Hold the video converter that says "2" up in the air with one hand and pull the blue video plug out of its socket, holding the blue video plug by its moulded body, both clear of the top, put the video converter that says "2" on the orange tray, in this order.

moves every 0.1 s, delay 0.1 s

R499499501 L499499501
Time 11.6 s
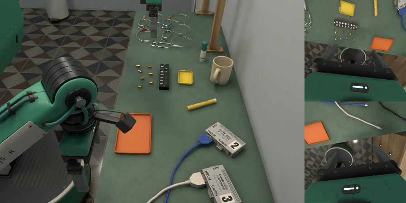C543 R467623331499600500495500400110e393605291 L503607456500600500496500400110e461590529

R499501501 L499501501
R499505501e502508501 L499506501e500507499
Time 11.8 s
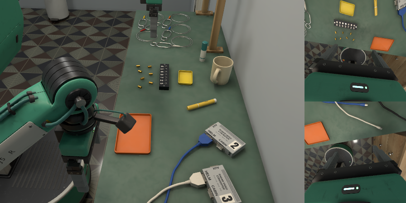C543 R467623331499600500495500400110e392605291 L503607456500600500496500400110e461590529

R499512501e502515501 L499513501e500515499
R499519501e502520501 L499519501e500520499
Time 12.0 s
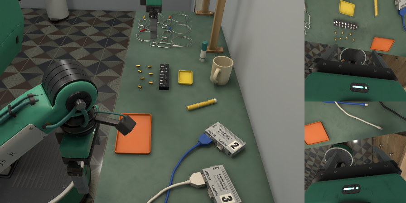C543 R467625331499600500495500400110e392606291 L503609456500600500496500400110e461591529

R499523501e501522501 L499524501e500523499
R499522501e501521501 L499522501e500522500
